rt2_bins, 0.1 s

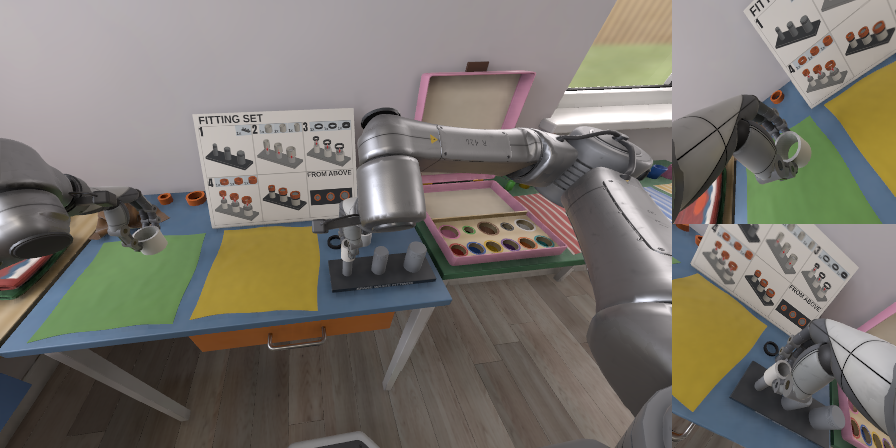R 481 -88 865, 2 2 -100, 100 0 2, 22, tips 15 31 134, 26 70 136, 6 68 135, -12 47 60. L 560 337 877, 0 0 -100, -100 0 0, 41, tips 14 -21 134, 26 -79 135, 7 -77 135, -11 -47 60. Base. Head -8 42. Camera 137 -10 1243, 73 -10 -67, -14 -99 0

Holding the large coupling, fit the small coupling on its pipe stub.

0 128 128 125 128 128 128 238 128 128 128 128 128 128 128 128 128 128 128 128 128 128 128 128 128 128 191 128 128 128 128 128 128 128 128 128 128 128 128 128 128 128 128 128
